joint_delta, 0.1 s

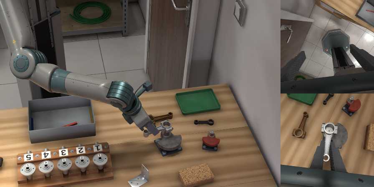R joints 48 21 -40 63 63 -74 131, 761 -144 92, 18 46 -87, 93 -36 1, 15. L joints 152 34 -109 130 -39 77 -99, 339 128 583, 0 0 -100, 0 -100 0, 128. Torso joints 907. Camera 1460 -1012 1334, -48 54 -69, 73 68 2

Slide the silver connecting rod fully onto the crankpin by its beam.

R499497500492500504494485
